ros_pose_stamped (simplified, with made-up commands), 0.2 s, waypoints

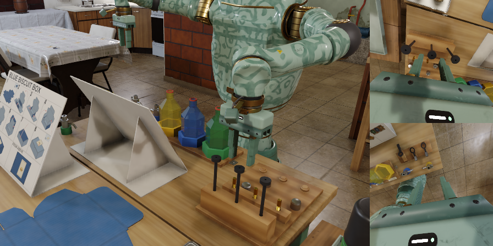R 397 -409 308, 0 0 -100, 1 -100 0, 43. L 575 432 201, 1 -1 -100, 13 -99 1, 39. Base. Camera 1096 867 590, -57 -71 -42, -78 63 1
right_pose: {position: {x: 0.3973, y: -0.4092, z: 0.3078}, orientation: {x: -1.000, y: -0.007, z: -0.001, w: 0.002}}
right_gripper: {position: 0.0434}
left_pose: {position: {x: 0.5746, y: 0.4322, z: 0.2012}, orientation: {x: 0.998, y: 0.063, z: 0.005, w: 0.004}}
left_gripper: {position: 0.0391}
base: {forward: 0.0000, left: 0.0000, turn_left: 0.000}

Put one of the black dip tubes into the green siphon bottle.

right_pose: {position: {x: 0.3973, y: -0.4094, z: 0.3076}, orientation: {x: -1.000, y: -0.007, z: -0.001, w: 0.002}}
left_pose: {position: {x: 0.5749, y: 0.4316, z: 0.1989}, orientation: {x: 0.998, y: 0.063, z: 0.005, w: 0.004}}
base: {forward: 0.0001, left: 0.0000, turn_left: 0.000}
